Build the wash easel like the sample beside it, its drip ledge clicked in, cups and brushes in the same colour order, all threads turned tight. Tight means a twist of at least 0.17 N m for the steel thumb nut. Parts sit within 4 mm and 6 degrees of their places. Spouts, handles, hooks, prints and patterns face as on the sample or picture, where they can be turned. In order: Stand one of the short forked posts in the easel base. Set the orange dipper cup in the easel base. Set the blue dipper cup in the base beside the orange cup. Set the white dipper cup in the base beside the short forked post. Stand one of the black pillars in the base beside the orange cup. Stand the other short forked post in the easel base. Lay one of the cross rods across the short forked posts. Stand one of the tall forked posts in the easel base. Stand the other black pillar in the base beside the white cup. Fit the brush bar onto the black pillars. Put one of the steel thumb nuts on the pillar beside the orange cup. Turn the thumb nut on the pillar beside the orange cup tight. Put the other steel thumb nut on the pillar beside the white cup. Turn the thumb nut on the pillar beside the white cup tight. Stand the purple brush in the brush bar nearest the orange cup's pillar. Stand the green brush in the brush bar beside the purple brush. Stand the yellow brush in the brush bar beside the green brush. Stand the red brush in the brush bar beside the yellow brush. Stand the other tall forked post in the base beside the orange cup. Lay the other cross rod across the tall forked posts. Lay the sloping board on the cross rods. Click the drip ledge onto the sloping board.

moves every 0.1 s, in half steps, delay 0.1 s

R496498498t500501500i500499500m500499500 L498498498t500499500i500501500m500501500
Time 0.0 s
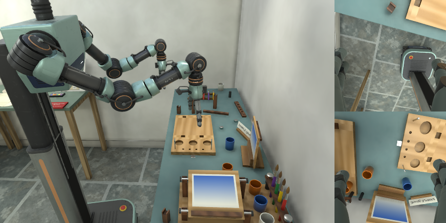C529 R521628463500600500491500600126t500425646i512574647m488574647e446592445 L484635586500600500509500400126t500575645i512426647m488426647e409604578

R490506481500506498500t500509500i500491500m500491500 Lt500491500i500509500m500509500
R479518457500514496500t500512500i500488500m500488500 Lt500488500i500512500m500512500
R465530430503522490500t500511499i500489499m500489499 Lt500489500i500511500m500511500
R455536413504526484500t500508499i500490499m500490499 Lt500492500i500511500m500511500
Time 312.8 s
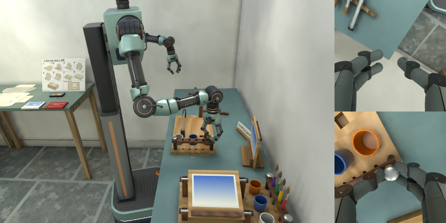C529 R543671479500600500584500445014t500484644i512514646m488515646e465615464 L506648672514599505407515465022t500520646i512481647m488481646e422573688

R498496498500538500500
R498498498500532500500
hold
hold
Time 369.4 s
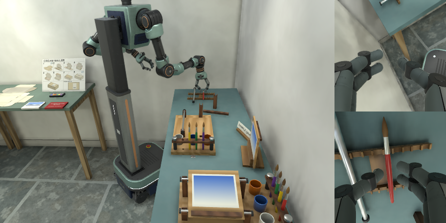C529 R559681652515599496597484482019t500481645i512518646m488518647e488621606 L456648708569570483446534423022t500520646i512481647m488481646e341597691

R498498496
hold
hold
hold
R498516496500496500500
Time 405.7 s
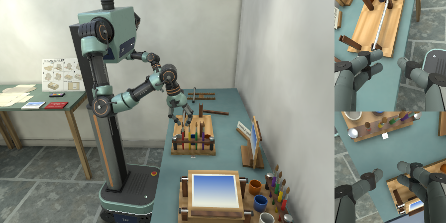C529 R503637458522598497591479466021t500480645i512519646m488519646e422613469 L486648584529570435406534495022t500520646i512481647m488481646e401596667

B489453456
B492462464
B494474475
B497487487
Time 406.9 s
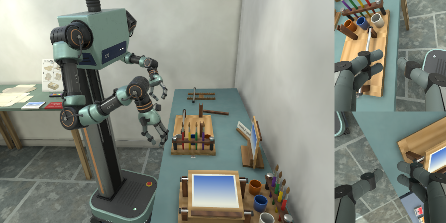C529 R479637429521598494586479454021t500480645i512519646m488519646e397614447 L478648556520570431406534507022t500520646i512481647m488481646e405597646

hold
hold
L523504515504500499500
L548510532510502498500
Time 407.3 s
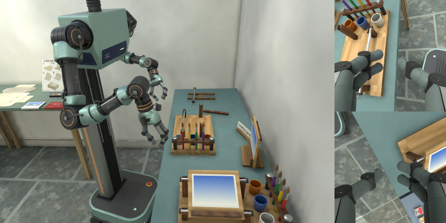C529 R479636429521598494586479454021t500480645i512519646m488519646e397614447 L479648556520570431406534507022t500520646i512481647m488481646e405597646

L575514547516502498500
L586518556518502498500
L592520560518502498500
L588520560519502499500
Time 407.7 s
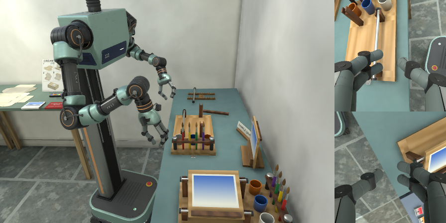C529 R479636429521598494586479454021t500480645i512519646m488519646e397614447 L492651565520576438407535512022t500520646i512481647m488481646e424593656

L585518563521502499500
L582518568521502499500
L575520573521500499500
L571522578521500499500
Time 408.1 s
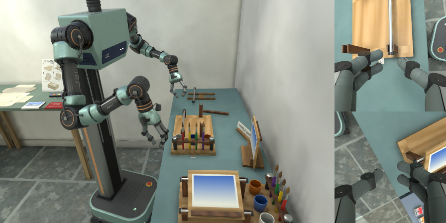C529 R479636429521598494586479454021t500480645i512519646m488519646e397613447 L512656580519584450407532519022t500520646i512481647m488481646e440590660

L564522583520500501500
L561522586520498501500
L557522588520498501500
L554522591520496501500
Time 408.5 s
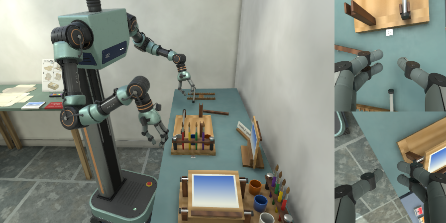C529 R479636429521598494586479454021t500480645i512519646m488519646e396613447 L525661597519591462407529522022t500520646i512481647m488481646e449588661

L549522595520496501500
L543524595520494503500
L536524600520494503500
L527522599520494503500
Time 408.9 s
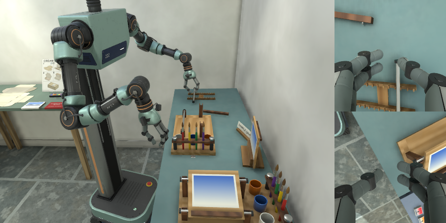C529 R479636429521598494586479454021t500480645i512519646m488519646e396613447 L536666617517595475405523523022t500520646i512481647m488481646e454587659

L519522604520492501500
L511524605518490502500
L506526604516490503500
L507530600516490503500
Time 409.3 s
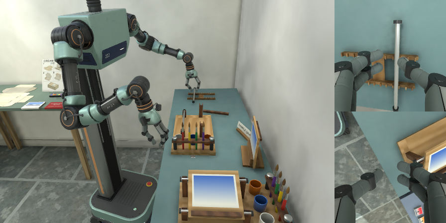C529 R479636429521598494586479454021t500480645i512519646m488519646e396613447 L540672638516598488404518520022t500520646i512481647m488481646e457586659

L508540569513490502500
L507544538509492501500
L502530512506496500500
L499510503
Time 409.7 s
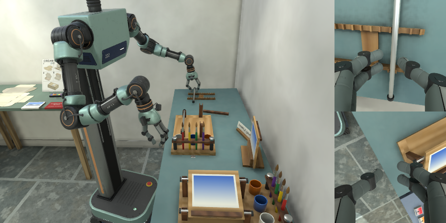C529 R479636429521598494586479454021t500480645i512519646m488519646e396614447 L541680651515599496402515516022t500520646i512481647m488481646e459591655

hold
hold
L493514498
L491530499
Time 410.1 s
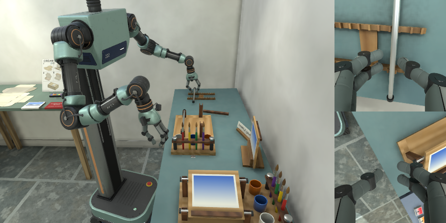C529 R479636429521598494586479454021t500480645i512519646m488519646e396613447 L541681652515599498403515516022t500520646i512481647m488481646e459592654

L495538498
L501534497
L501522497
hold
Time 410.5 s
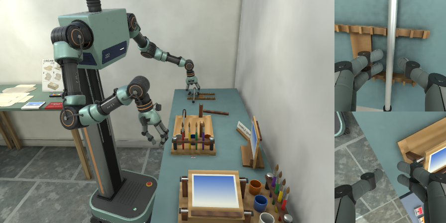C529 R479636429521598494586479454021t500480645i512519646m488519646e396613447 L541689651515599498402515516022t500520646i512481647m488481646e459597650

hold
hold
hold
hold
hold
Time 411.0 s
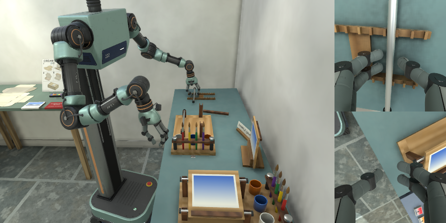C529 R479636429521598494586479454021t500480645i512519646m488519646e396613447 L541689651515599498402515516022t500520646i512481647m488481646e460598649

L499496498
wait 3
Lt500495500i500505500m500504500
L498498501
Lt500495500i500506500m500504500
Lt500495500i500506500m500504500
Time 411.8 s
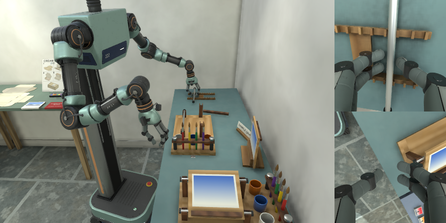C529 R479636429521598494586479454021t500480645i512519646m488519646e396613447 L541689651515599498402515516016t500517646i512484647m488483646e460597649

Lt500495500i500506500m500504500
Lt500499500i500503500m500504500
Li500501499m500505500
Lt500491496i500508497m500505498
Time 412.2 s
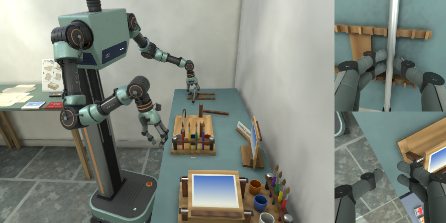C529 R479636429521598494586479454021t500480645i512519646m488519646e396613447 L541689651515599498402515516009t500513646i512488648m488487647e460597649

Lt500483492i500513494m500509495
Lt500477488i500518492m500514493
hold
Lt500479490
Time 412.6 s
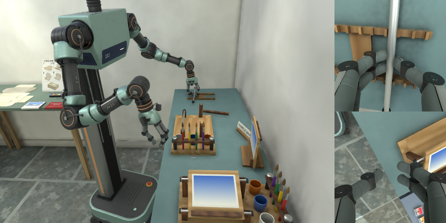C529 R479636429521598494586479454021t500480645i512519646m488519646e396614447 L541689651515599498402515516006t500512645i512489647m488488646e460598649

Lt500480490
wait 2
L499476496500508500500
L498454488503518501500
L497440467505534502500
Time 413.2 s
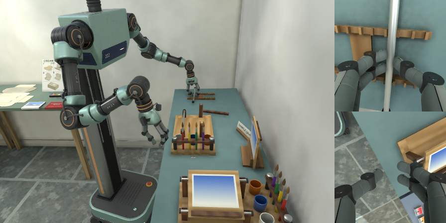C529 R479636429521598494586479454021t500480645i512519646m488519646e396614447 L541688651515599497403515518006t500511645i512489647m488488646e460597649

L497436444508546504500
L496436431508554505500
L496440431508556505500
L498446435506554506500
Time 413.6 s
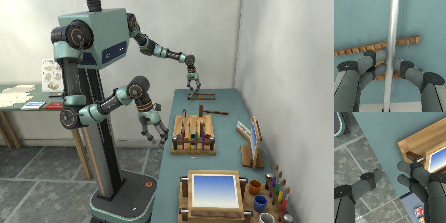C529 R479636429521598494586479454021t500480645i512519646m488519646e396613447 L541676641512599498412511546006t500511645i512489647m488488646e459593654

L499446434506556504500
L498450435504554505500
L496454436504556505500
L497458433504556505500
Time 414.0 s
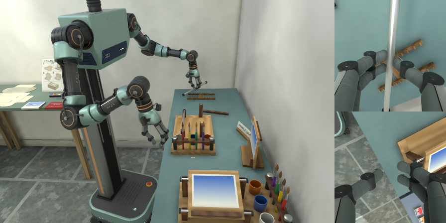C529 R479636429521598494586479454021t500480645i512519646m488519646e396614447 L541665628508600499436506576006t500511645i512489647m488488646e460594652

L497466433504554505500
L497472427504556505500
L497478427504556505500
L498482424502556506500
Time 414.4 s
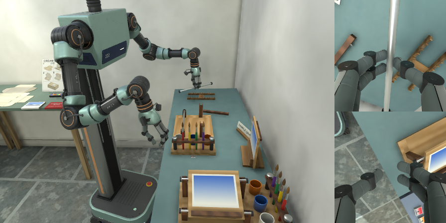C529 R479636429521598494586479454021t500480645i512519646m488519646e396614447 L540658614504600500470502595006t500511645i512489647m488488646e463600644

L498488424502554506500
L497492422502556506500
L497496420502556506500
L495498423500556506500
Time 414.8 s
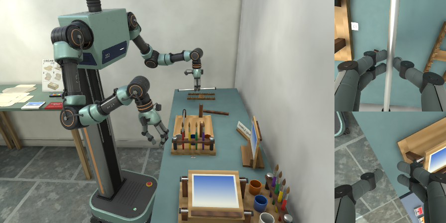C529 R479636429521598494586479454021t500480645i512519646m488519646e396614447 L540656599500600500510500600006t500511645i512489647m488488646e467609628

L495498423500556506500
L497498422498556507500
L497498420498556505500
L497498420497556503500
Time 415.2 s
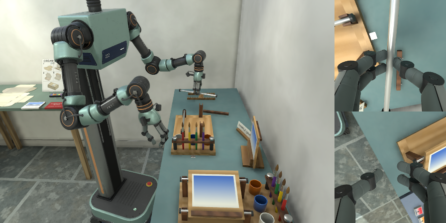C529 R479636429521598494586479454021t500480645i512519646m488519646e396613447 L540656583496600501547501588006t500511645i512489647m488488646e469614610

L495498423497556503500
L497498422496554501500
L497498422496556501500
L497498422497556503500
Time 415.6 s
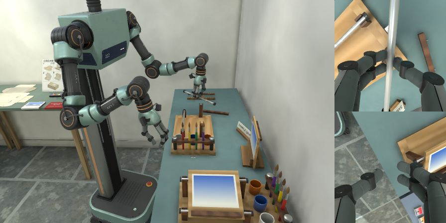C529 R479636429521598494586479454021t500480645i512519646m488519646e396613447 L539656566494600501577504563006t500511645i512489647m488488646e470615593

L497498422496556508500
L497500420497554510500
L498502420497554510500
L498508424495554508500
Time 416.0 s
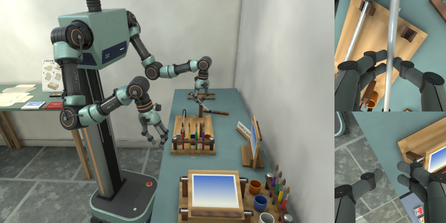C529 R479636429521598494586479454021t500480645i512519646m488519646e396613447 L539656550490599502595509529006t500511645i512489647m488488646e472612578

L497514439494550506500m500515493
L496524465493538505500
L498528484494524502500
L497520499498510501500
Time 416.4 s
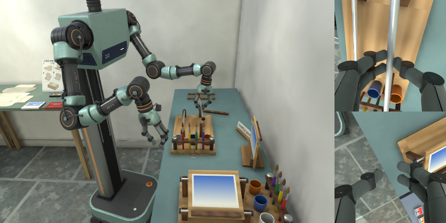C529 R479637428521598494586479454021t500480645i512519646m488519646e396613447 L539658537485599503599515497006t500511645i512489647m488488646e475607568

hold
L499500503
hold
hold
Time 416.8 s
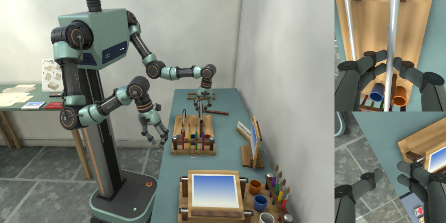C529 R479636429521598494586479454021t500480645i512519646m488519646e396613447 L539662536485599503598515490006t500511645i512489647m488488646e475607568

L503502501
L504506501
L502504499
hold
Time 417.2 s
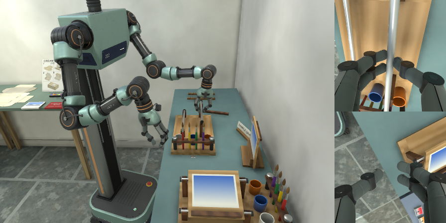C529 R479637428521598494586479454021t500480645i512519646m488519646e396613447 L539663536485599503598515490006t500511645i512489647m488488646e476607568

L496502501
L497508503
L499518503
L501522502
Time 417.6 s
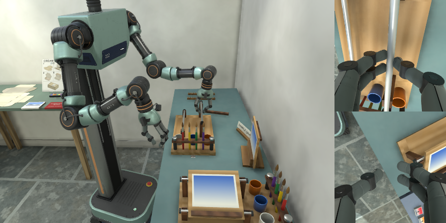C529 R479636429521598494586479454021t500480645i512519646m488519646e396613447 L539664536485599503598515490006t500511645i512489647m488488646e476607568

L499516503
hold
hold
Lt500490496i500509497m500508497
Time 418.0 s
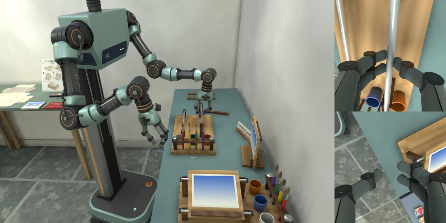C529 R479636429521598494586479454021t500480645i512519646m488519646e396613447 L539667536485599503598515490006t500511645i512489647m488488646e476607568

Lt500499500i500501500m500500501
Lt500501500i500499500m500499500
Lt500503500i500497500m500498500
Lt500504499i500497499m500497499
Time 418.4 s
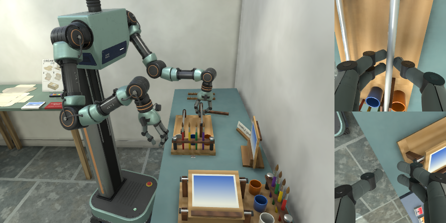C529 R479637428521598494586479454021t500480645i512519646m488519646e396613447 L539667536485599503598515490009t500513645i512487647m488487647e476607568

Lt500505500i500494500m500495500
Li500496500m500496500
hold
L498490501
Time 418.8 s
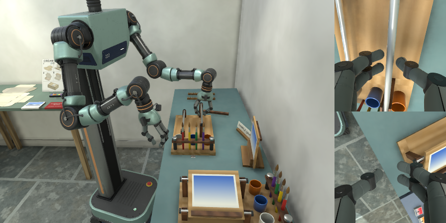C529 R479636429521598494586479454021t500480645i512519646m488519646e396613447 L539668536485599503598515490019t500518645i512482647m488482646e476607568

L502478499t500501500
L504470501
L504468501
L501476502
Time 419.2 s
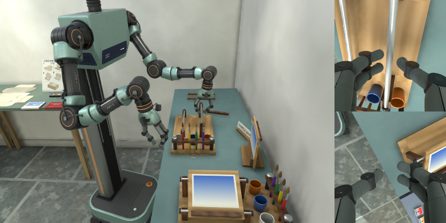C529 R479636429521598494586479454021t500480645i512519646m488519646e396613447 L540664536485599503598515490020t500519645i512482647m488482646e476606568

hold
hold
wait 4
L499500504
hold
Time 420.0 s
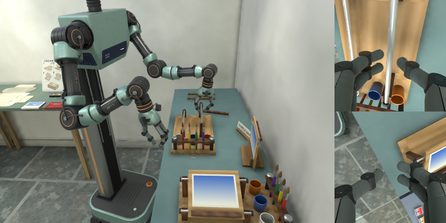C529 R479637429521598494586479454021t500480645i512519646m488519646e396613447 L540661536485599503598515490020t500519645i512482647m488482646e477606568

hold
hold
L496484525498494494500
L493470551496488489500
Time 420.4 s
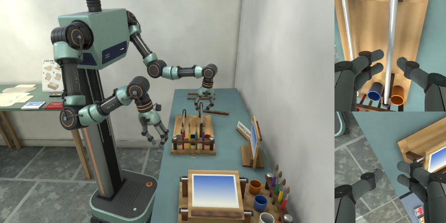C529 R479636429521598494586479454021t500480645i512519646m488519646e396613447 L540662536485599503598515490020t500519645i512482647m488482646e477606568

L490458578494486483500
L489450593493486481500
L490448600492490477500
L490446602489496476500
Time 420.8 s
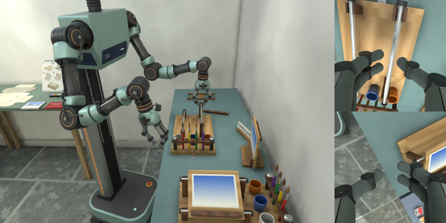C529 R479636429521598494586479454021t500480645i512519646m488519646e396613447 L539654549495600498600505498020t500519645i512482647m488482646e470614579

L490448600490504478500
L490448595493510481500
L492456582495514485500
L494464564495514487500
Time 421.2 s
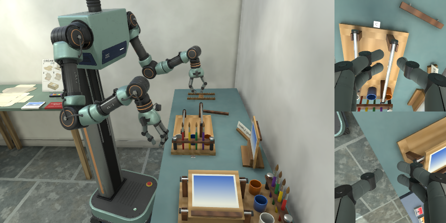C529 R479636429521598494586479454021t500480645i512519646m488519646e396613447 L538645567510599492600490499020t500519645i512482647m488482646e464617604

L495480534497508492500
L496492512
hold
hold
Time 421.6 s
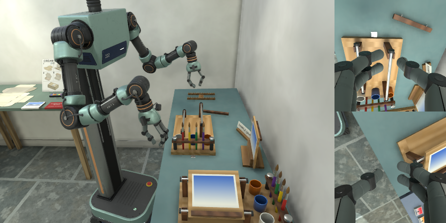C529 R479636429521598494586479454021t500480645i512519646m488519646e396613447 L537639578517598489598482491020t500519645i512482647m488482646e464614620

hold
hold
B503500503
L498498501 B513502512
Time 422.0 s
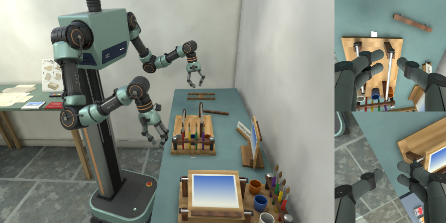C529 R479636429521598494586479454021t500480645i512519646m488519646e396613447 L537639577517598489598482492020t500519645i512482647m488482646e464614620

B528504524
B542506536
B552508545
B557510550
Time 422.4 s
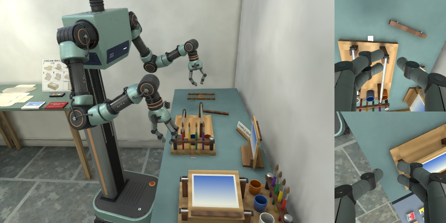C529 R493636432522597495589478459021t500480645i512519646m488518646e411613445 L542638584518598490598482497020t500519645i512482647m488482646e469614621

B558510550
B554509547
B545507540
B532505530
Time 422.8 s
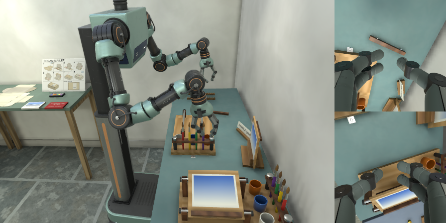C529 R534637442521598498594479472021t500480645i512519646m488519646e449614444 L562640599518598492598483511020t500519645i512482647m488482646e481614626

B518503517
hold
hold
hold
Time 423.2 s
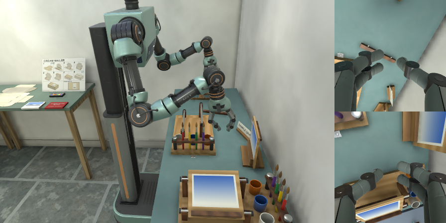C529 R549637448521598499595479477021t500480645i512519646m488519646e463613444 L567639607518598493597483517020t500519645i512482647m488482646e484614629

hold
hold
hold
hold
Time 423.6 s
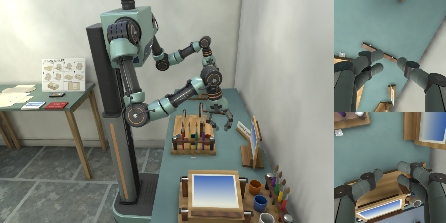C529 R547636448522598500595478477021t500480645i512519646m488519646e463613445 L565639606519598494597482517020t500519645i512482647m488482646e485614628

hold
hold
hold
R523498508500506504500t500495500i500505500m500505500
